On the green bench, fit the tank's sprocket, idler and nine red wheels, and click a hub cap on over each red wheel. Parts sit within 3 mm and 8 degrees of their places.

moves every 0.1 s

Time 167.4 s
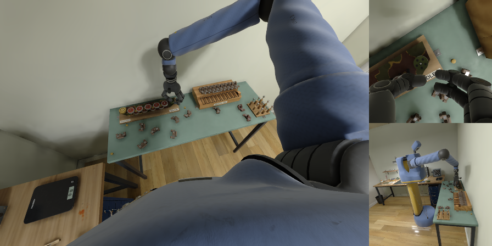C557 R480662400500600500595500470016t500480658i515518659m485518659e577528388 E484557

R508501499500481500500e503494498
R508501499500481500500
R509501499500481500500
R509503499500481500500
R508502500500482500500
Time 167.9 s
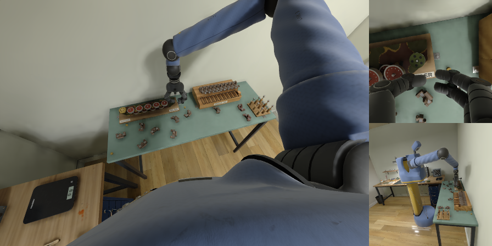C557 R485663400500600500600500505016t500480658i515519660m485519660e579524387 E484557

R507502500500482499500
R508502499500481499500
R508503499500481500500
R508502499500481500500
R509503499500481500500e504496499
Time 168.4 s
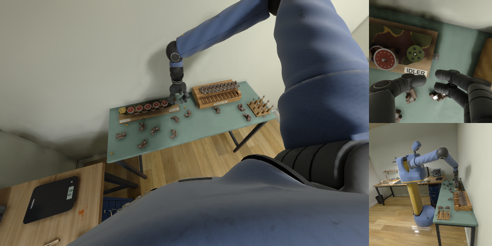C557 R490665400500600500590500543016t500480658i515519660m485519660e581523386 E484557

R509503499500481500500
R509503499500481500500
R509505499500481500500
R509505499500481500500e511509499
R509506499500481500500e513518500
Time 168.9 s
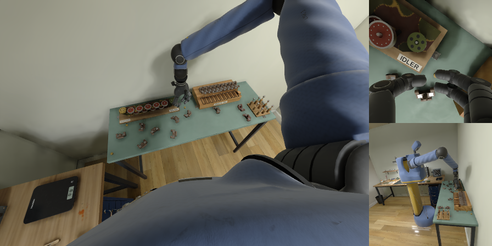C557 R495668400500600500569500572016t500480658i515519660m485519660e584522386 E484557

R510507499500482500500e511515500
R510509500500481500500
R509511499500482500500
R506509499501487500500
R502505499501494500500
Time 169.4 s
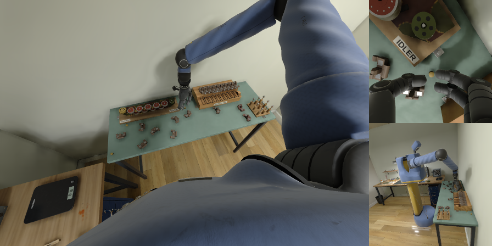C557 R500674400500600500545500589016t500480658i515519660m485519660e588527385 E484557

R500503499
R500500499500499500500
hold
hold
hold
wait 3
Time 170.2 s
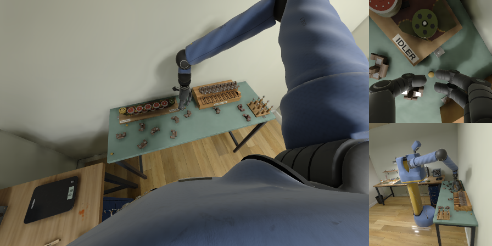C557 R500675400500600500544500590016t500480658i515519660m485519660e588527386 E484557

R498504499
R497508499
R498510499
R499509499
R500508499
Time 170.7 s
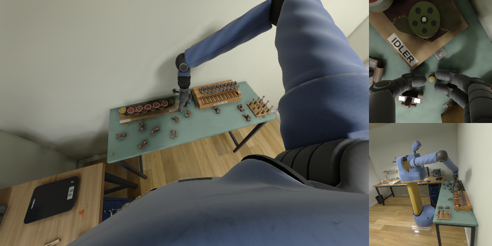C557 R499680400500600500544500590016t500480658i515519660m485519660e587530386 E484557

R500506499t500504500i500496500m500496500
R500503499t500505500i500495500m500495500
R499501499i500495500m500495500
Rt500503500i500495500m500495500
Rt500503501i500496501m500496501
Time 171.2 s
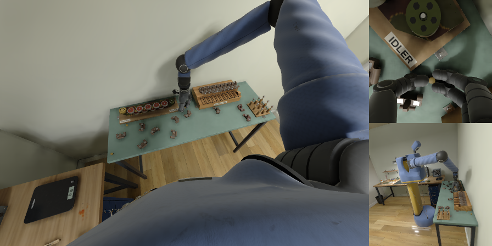C557 R499681401500600500544500590005t500485658i515512660m485513660e586532387 E484557

Ri500496501m500496501
Rt500498500i500495500m500501500
Rt500500499i500500499m500499499
Rt500501499m500498499
R499499498
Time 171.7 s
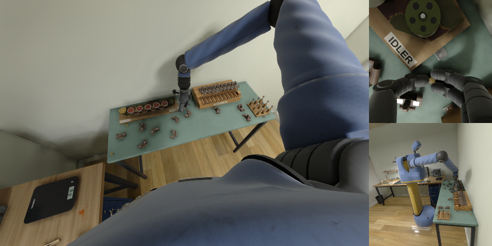C557 R499681401500600500544500590003t500486658i515510659m485512659e586532387 E484557

R499492498500502500500i500500501
R497483498500504500500i500499500
R488475497500509500500
R478472495500515500500e487488501
R471474494500518499500
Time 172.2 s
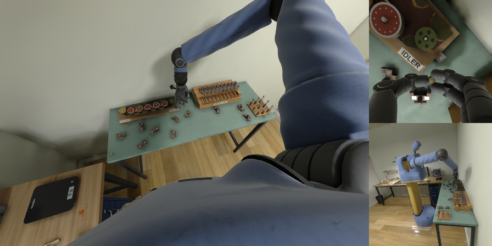C557 R493670399500600500559500581002t500486658i515509659m485511660e584527386 E484557

R471480494500518499500
R471486493500519500500
R474488494500519500500
R474489494500519500500
R475490495500519500500t500502500
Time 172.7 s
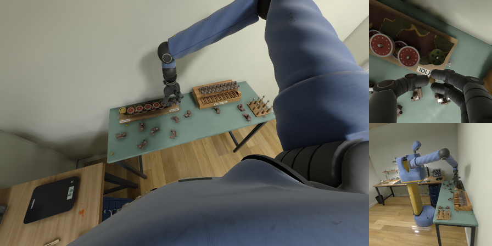C557 R479664397500600500583500556002t500486658i515509659m485511660e574526388 E484557

R474491494500519500500
R475492494500519500500
R476493494501519500500i500499500m500498499
R476493495501519500500e481502502
R478494495500519500500
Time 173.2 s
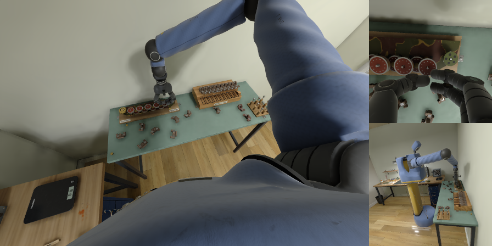C557 R466660394500600500597500522000t500488658i515509659m485510659e564527390 E484557

R478494494500519500500t500501499m500498500
R477494494500519500500
R477494495500519500500i500499500
R477495495501519500500t500501500
R477495495501518501500
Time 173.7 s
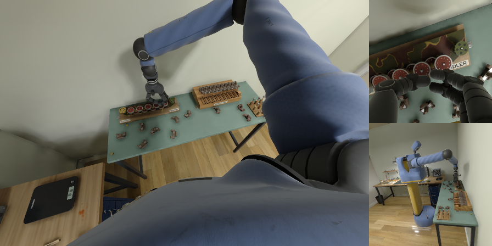C557 R454658392500600500599500487000t500489657i515508659m485508659e554530390 E484557

R477495495500519500500
R478496495500519500500
R477496494501519500500i500499500m500499500e478500499
R477496495501519500500e475488497
R475495494500519500500t500501500e475491497
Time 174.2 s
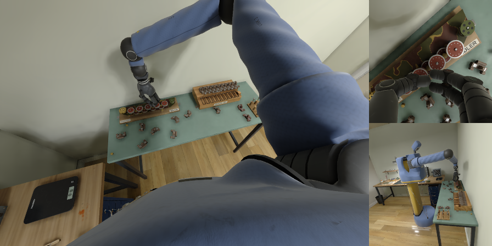C557 R442656390500600500588500453000t500489657i515507659m485508659e543530390 E484557

R476496494500518500500e479502498
R485498496500511500500e488504499
R495499498500504500500e496504500
Re502503501
hold
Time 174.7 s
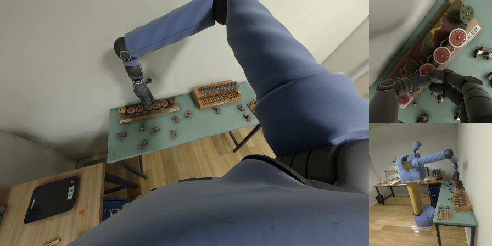C557 R437656389500600499581499441000t500490657i515507659m485507659e537530389 E484557

hold
R503498500502502500500
R507497501504505501500t500496502i500504502m500504502
R512497501504507502500t500485505i500516505m500516505
R514498502505508502500t500474506i500525506m500521506
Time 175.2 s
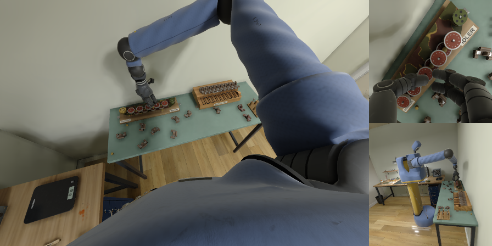C557 R441655390498600504576504435014t500481661i515516663m485516663e542529390 E484557

R516498503505510502500t500478504i500521504m500525504
R516498504506511502500t500485502i500517502m500518502
R518499504506511503500
R519499504506511503500m500504500
R521500504506512503500
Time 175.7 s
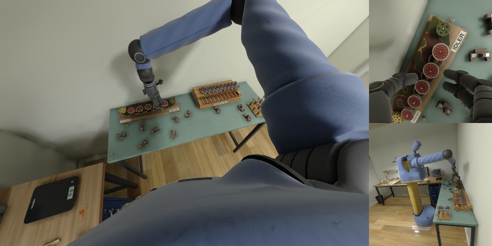C557 R450655393495599515562514423054t500461664i515537666m485538666e553530390 E484557

R520500504507512504500
R520501504507512504500e522502500
R519501504506512504500e521503500
R518502504506511505500e520504499
R517503504505510505500e521506499
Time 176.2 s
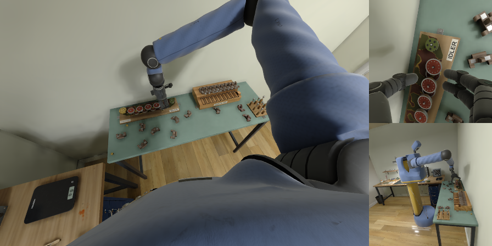C557 R461657396492595529540530413055t500461664i515537666m485538665e564531390 E484557

R516503503505509504500
R514503503504509504500
R512505502503507503500
R509506502503505503500
R505509501
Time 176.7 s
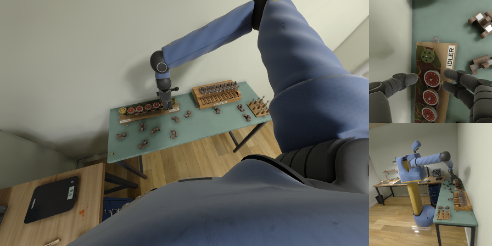C557 R468660399490593536526537411055t500461664i515537666m485538665e572534390 E484557

R502513500501501500500
R499514500
R497514502
R496513504
R496513503
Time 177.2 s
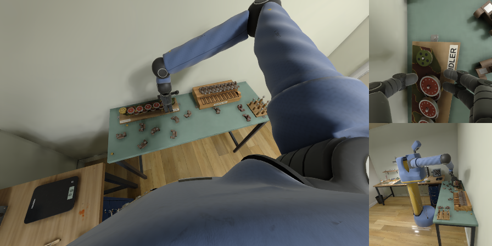C557 R467667400490593536526537411055t500461664i515537666m485538665e571540390 E484557

R497510502
R497508502
R497505501
R497502499
hold
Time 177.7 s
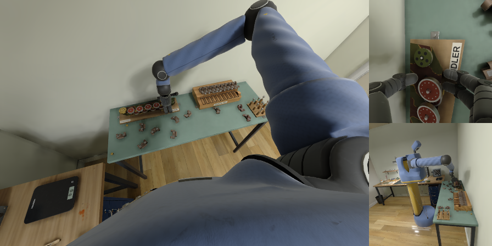C557 R466672401490593536526537411055t500461664i515537666m485538665e569544391 E484557

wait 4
R500499499
hold
hold
hold
R498500499
R496501500
R495501499e496500500
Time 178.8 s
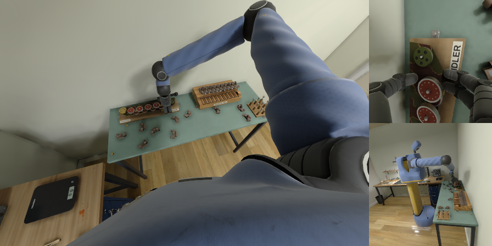C557 R465673402490593536526537411055t500461664i515537666m485538665e569544391 E484557

R495499498
R496497498
R496497497
hold
hold
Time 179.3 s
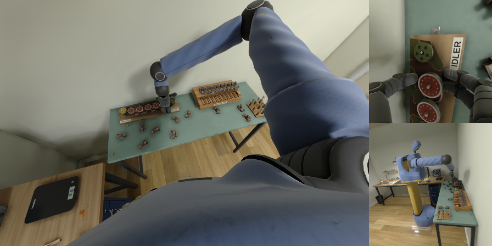C557 R464673401490593536526537411055t500461664i515537666m485538665e567544391 E484557

hold
hold
R501499500
R502500501
R500501500
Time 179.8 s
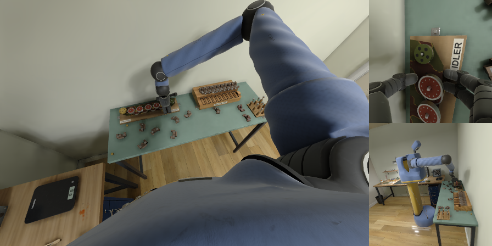C557 R464673401490593536526537411055t500461664i515537666m485538665e567544391 E484557

R498500499
R495498497
R494497497
R496497497
hold
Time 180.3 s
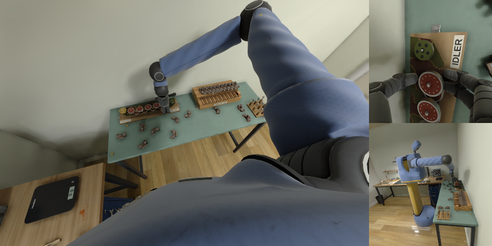C557 R463673401490593536526537411055t500461664i515537666m485538665e566544391 E484557

hold
hold
R499498497
R499497495t500498503i500505506m500504506
R499494494t500491513i500505511m500505511
R499490495t500492512i500503509m500503509
